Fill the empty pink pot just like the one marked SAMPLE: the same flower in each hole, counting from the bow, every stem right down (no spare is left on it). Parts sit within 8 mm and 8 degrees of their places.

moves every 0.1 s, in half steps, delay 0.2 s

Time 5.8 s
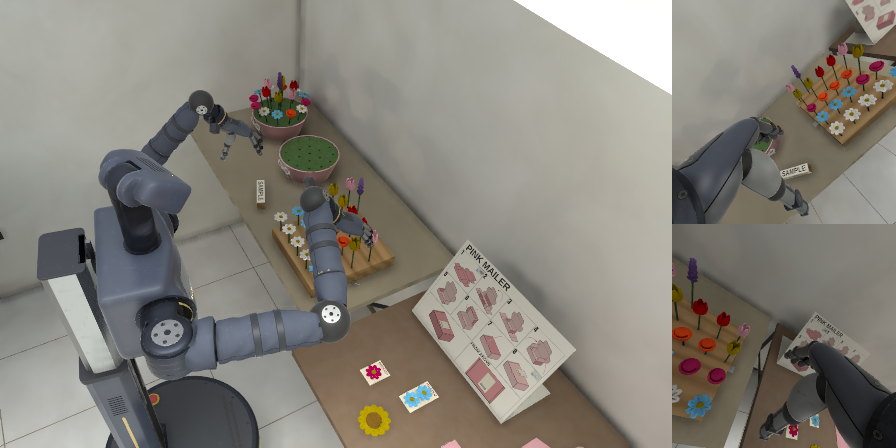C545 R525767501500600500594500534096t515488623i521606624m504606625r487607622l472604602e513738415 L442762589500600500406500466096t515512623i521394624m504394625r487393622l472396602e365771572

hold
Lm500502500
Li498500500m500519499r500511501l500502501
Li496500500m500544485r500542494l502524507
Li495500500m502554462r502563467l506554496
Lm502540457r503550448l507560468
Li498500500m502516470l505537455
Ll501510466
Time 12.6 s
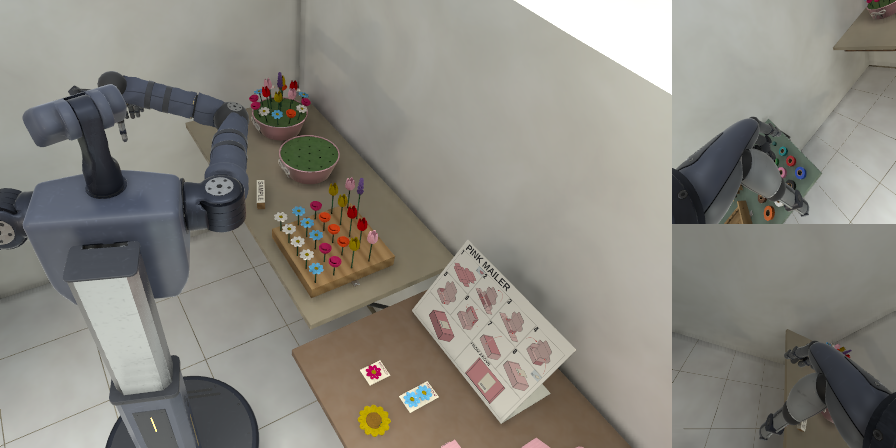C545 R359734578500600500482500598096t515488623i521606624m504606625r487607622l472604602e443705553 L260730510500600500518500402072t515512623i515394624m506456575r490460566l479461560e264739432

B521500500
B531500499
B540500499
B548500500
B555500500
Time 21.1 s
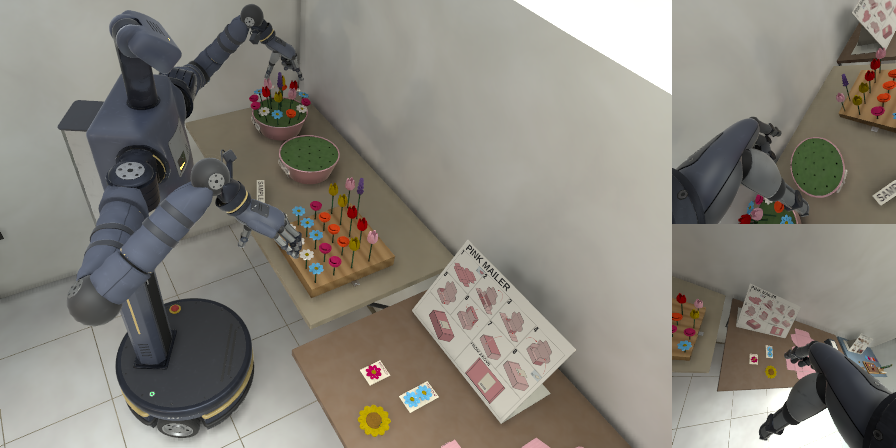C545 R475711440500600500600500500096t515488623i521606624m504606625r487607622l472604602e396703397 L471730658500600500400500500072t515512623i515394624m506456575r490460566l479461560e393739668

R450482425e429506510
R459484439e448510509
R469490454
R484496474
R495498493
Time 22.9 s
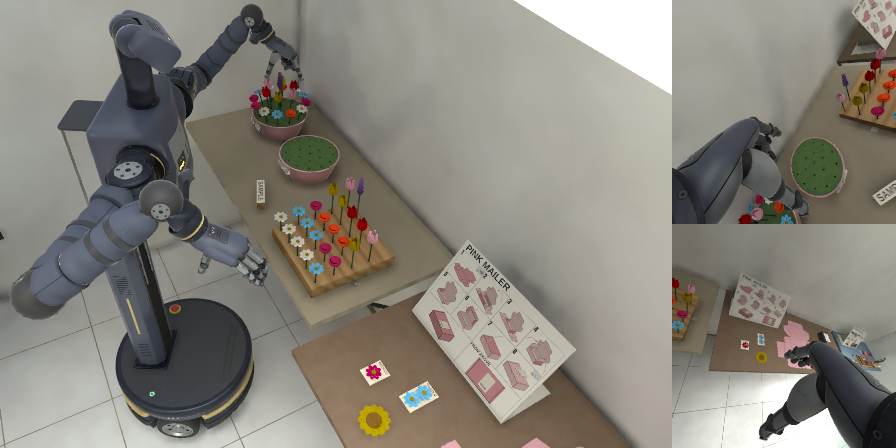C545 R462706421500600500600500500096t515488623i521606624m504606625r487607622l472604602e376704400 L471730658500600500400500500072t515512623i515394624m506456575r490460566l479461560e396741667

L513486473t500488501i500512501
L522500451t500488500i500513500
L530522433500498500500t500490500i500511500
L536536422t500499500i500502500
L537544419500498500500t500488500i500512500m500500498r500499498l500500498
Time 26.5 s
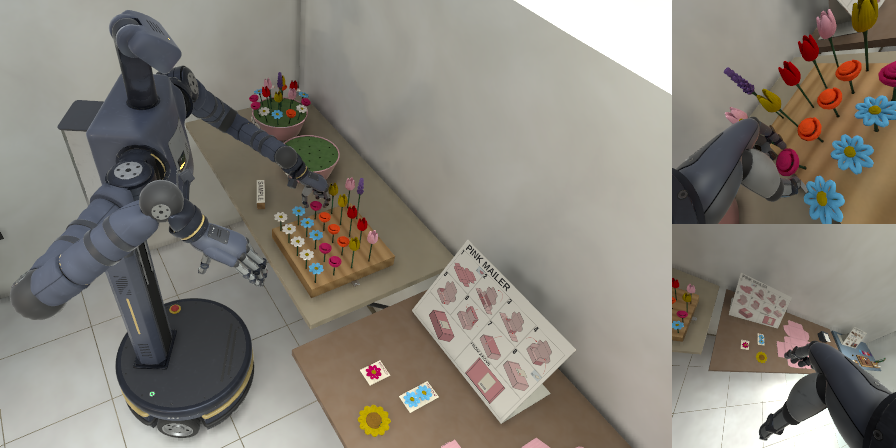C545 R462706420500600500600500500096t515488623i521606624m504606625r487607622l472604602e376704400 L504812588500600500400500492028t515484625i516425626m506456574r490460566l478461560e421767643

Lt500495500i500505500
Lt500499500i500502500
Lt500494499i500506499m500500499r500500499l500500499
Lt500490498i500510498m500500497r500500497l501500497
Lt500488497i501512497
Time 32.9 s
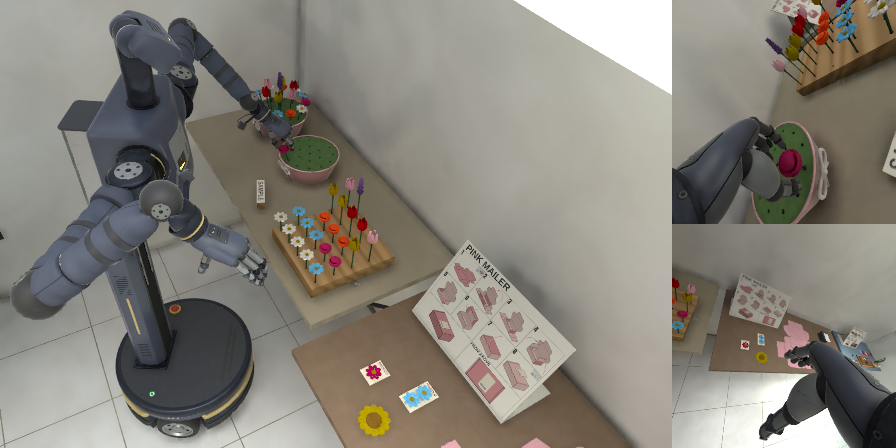C545 R462706421500600500600500500096t515488623i521606624m504606625r487607622l472604602e376704400 L471804656522596515411513543039t516491625i515417626m506456568r490459559l478460554e385704674

Lr500500504l500500503
Lm500499502l500500502
Lr500500502l500501503
Lr500500502l501500501e494504500
Ll501500501
Lr500501501
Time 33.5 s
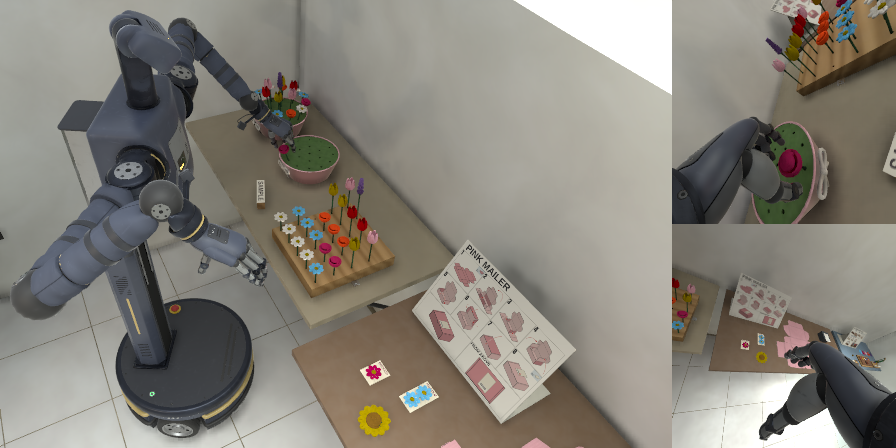C545 R462706421500600500600500500096t515488623i521606624m504606625r487607622l472604602e376705399 L471804656522597515411513543042t515492625i515415626m506456574r490459565l478461559e385705674

Le496502501
Le494506500
Le492506501
hold
Re499500498 Le493508498
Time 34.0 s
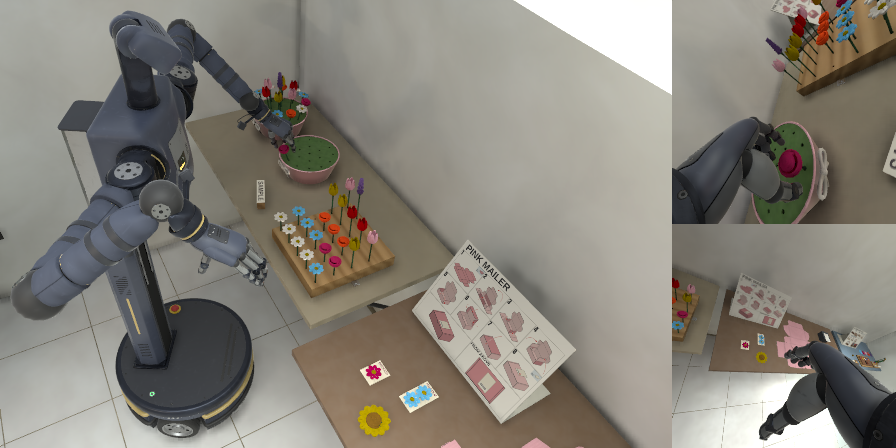C545 R462706421500600500600500500096t515488623i521606624m504606625r487607622l472604602e376705399 L471804656522597515411513543042t515492625i515415626m506456574r490460566l479461560e383706673

L500500500
Re499500498 Le493508498
hold
L500496500
L497492499e493498498
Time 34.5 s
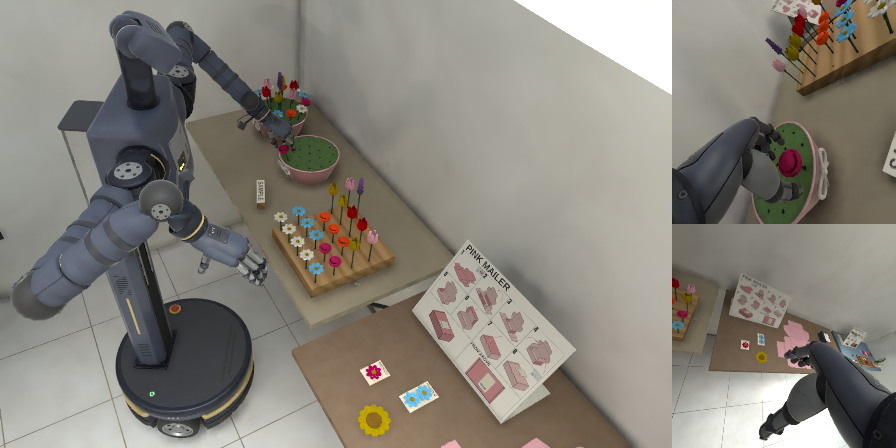C545 R462706421500600500600500500096t515488623i521606624m504606625r487607622l472604602e376705399 L471804656522597515411513543042t515492625i515415626m506456574r490460566l479461560e382708673

L495482498e487492499
L493470492
L491462476501506502500
L491460459499512503500
L498472449500518504500
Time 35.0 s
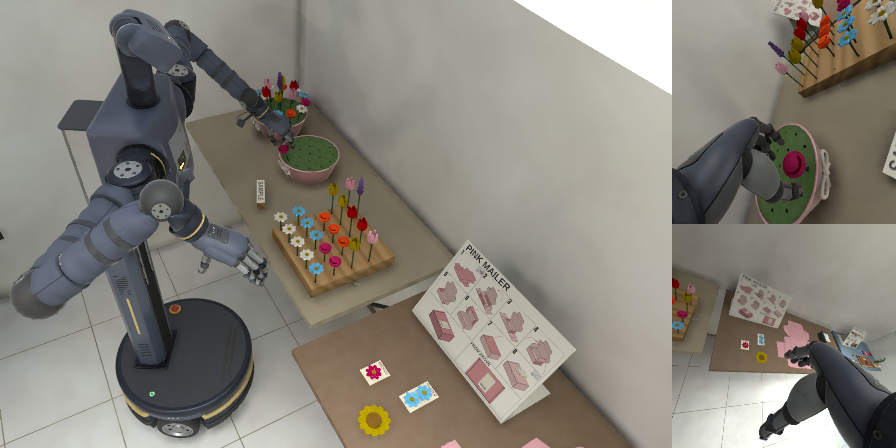C545 R462706421500600500600500500096t515488623i521606624m504606625r487607622l472604602e376704400 L470798655522597515411513544042t515492625i515415626m506456574r490460566l479461560e379703673

L501486448500522506500
L503494447500524506500
L503496447500524504500e546474502
L503498445500524504500e546480502
L501498442500526506500e539496502
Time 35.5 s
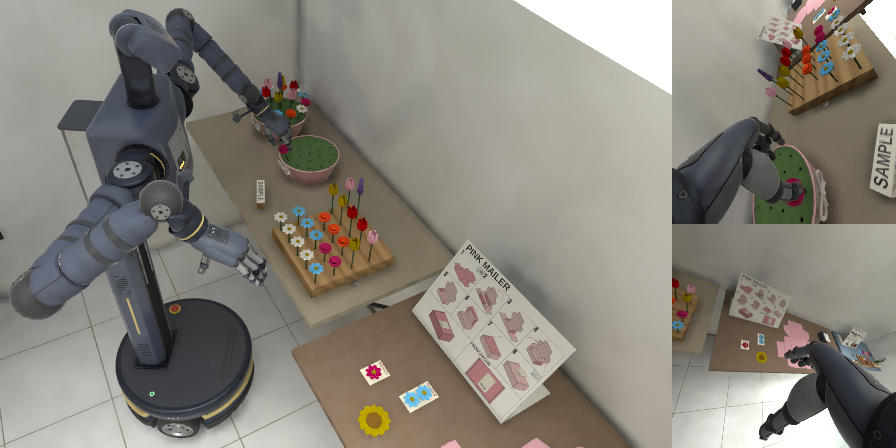C545 R462706421500600500600500500096t515488623i521606624m504606625r487607622l472604602e376705399 L470793641520597511421509560042t515492625i515415626m506456574r490460566l479461560e388694673

L503498435500532506500
L504500428498534507500
L505500425499534509500
L506502427501534508500
L506504427500534506500
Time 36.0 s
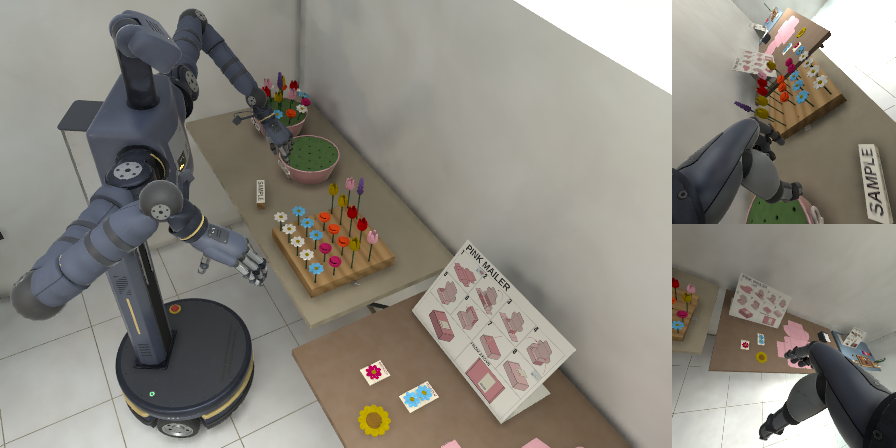C545 R462706421500600500600500500096t515488623i521606624m504606625r487607622l472604602e376705399 L470792623516599506440505580042t515492625i515415626m506456574r490460566l479461560e397700674

L506506427500536506500
L506506427500536506500
L506508427501534508500
L506508427501534508500
L506510427499534509500
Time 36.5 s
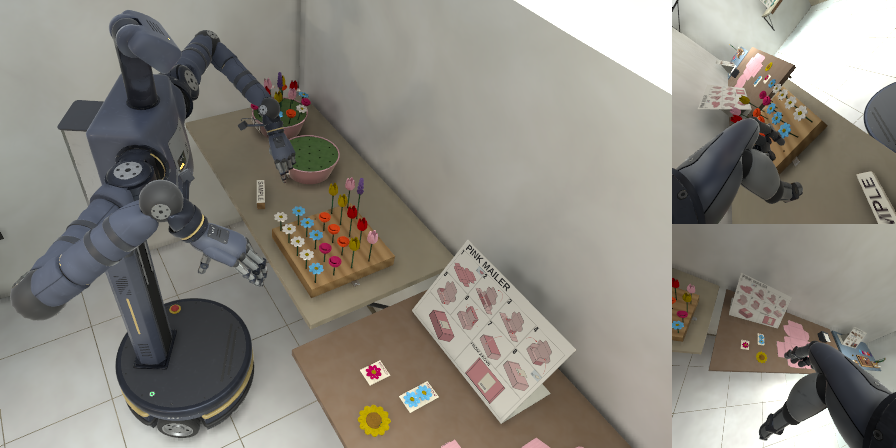C545 R462706421500600500600500500096t515488623i521606624m504606625r487607622l472604602e376705399 L472794602510599502471501596042t515492625i515415626m506456574r490460566l479461560e408720673

L506512427499534509500
L507514429500534506500
L505518429500534506500
L505526436500528506500
L505538447500520504500
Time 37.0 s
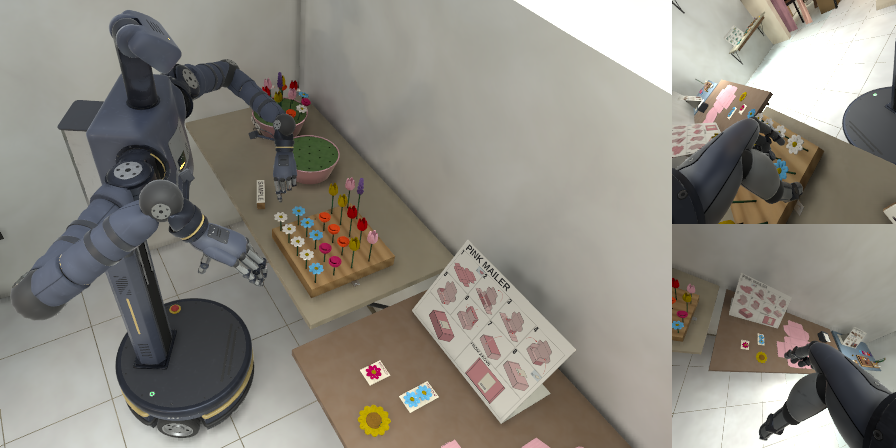C545 R462706421500600500600500500096t515488623i521606624m504606625r487607622l472604602e376705399 L473798582503600500504500600042t515492625i515415626m506456574r490460566l479461560e426740662

L503542464501512502500
L499540485
L497530499
L498514501
hold
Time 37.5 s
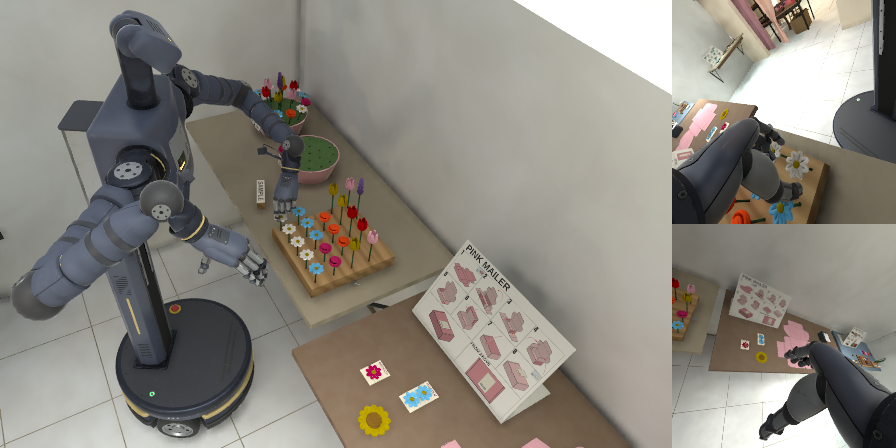C545 R462706420500600500600500500096t515488623i521606624m504606625r487607622l472604602e376705399 L474808572500600501517500598042t515492625i515415626m506456574r490460566l479461560e432749654

hold
hold
hold
L500500500
hold
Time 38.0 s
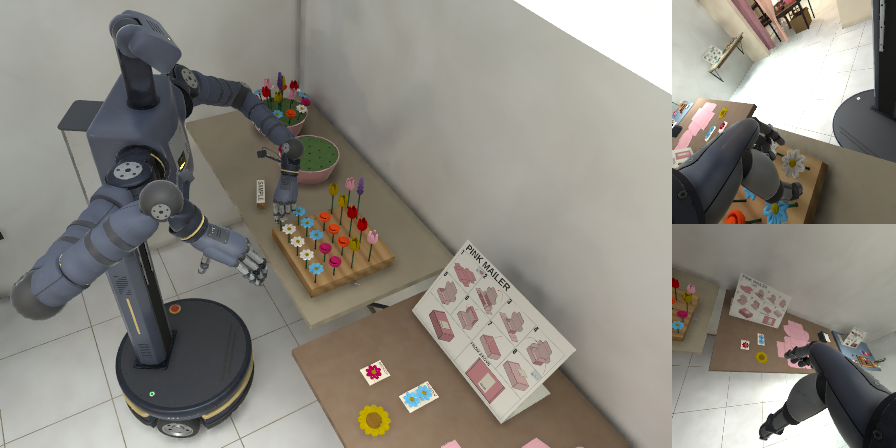C545 R462706421500600500600500500096t515488623i521606624m504606625r487607622l472604602e376705399 L474809572500600500517500599042t515492625i515415626m506456574r490460566l479461560e431749654

R500500500
L500506500t500497500i500505500
L497518499
L497522499
L497514499t500497500i500505500
Li500505500
Lt500497500i500505500
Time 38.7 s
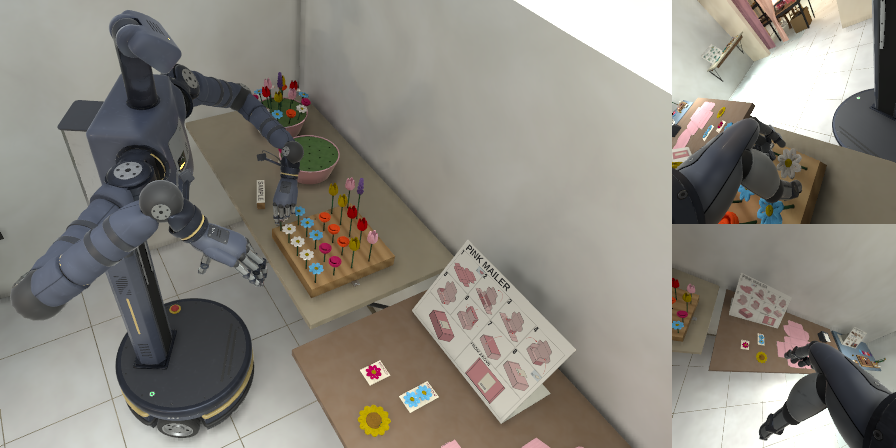C545 R462706421500600500600500500096t515488623i521606624m504606625r487607622l472604602e376705399 L474812571500600500517500599036t515489625i515420626m506456574r490460566l479461560e431750653

Lt500497500i500505500
Lt500496500i500505500
Lt500496500i500505500
Lt500498499i500503499
Lt501494499i501507499m500500499r500500499l500500499
Lt501489499i501510498m500500497r500500497l500500497
Lt501488499i501511498
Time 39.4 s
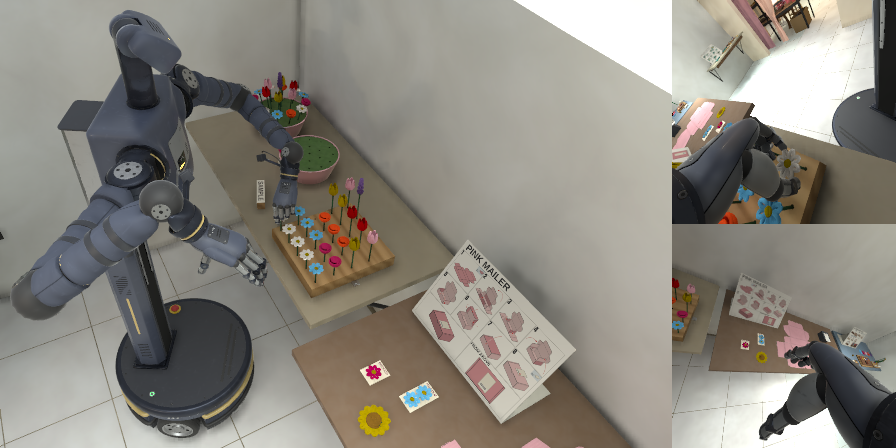C545 R462706421500600500600500500096t515488623i521606624m504606625r487607622l472604602e376705399 L474812571500600500517500599029t515486624i515427625m506456574r490460566l479461560e431750653

L500490500t501487498i501512497m500500497r500500497l501500497
L500474500m500500497r500500497
L500458500i501512498m500500497r500500497l501499498
L501452502m500500497r500500497l500500498
L500448511
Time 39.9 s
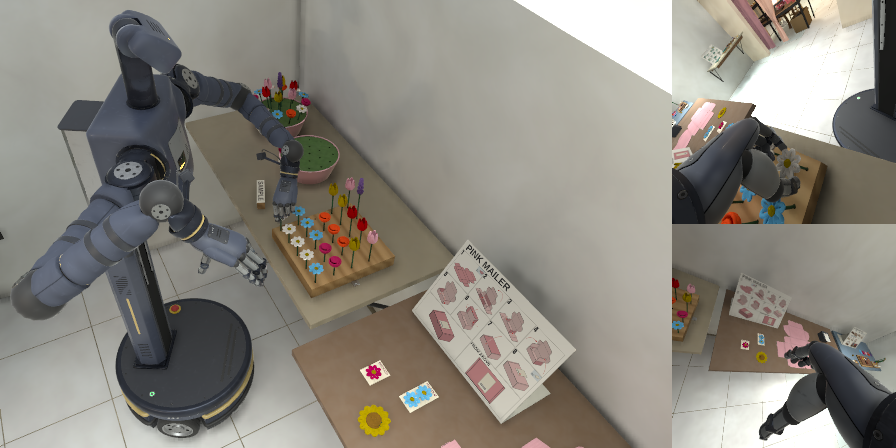C545 R462706421500600500600500500096t515488623i521606624m504606625r487607622l472604602e376705399 L474808571500600500517500599027t515484624i515428625m506456569r490460562l479461555e431748655

L501448530502500499500m500500497r500499497l500500498
L504450554506500498500
L504452578509500496500m500500497l500499498
L505456590511500496500
L505462597511500496500m500499498r500499499l500499499
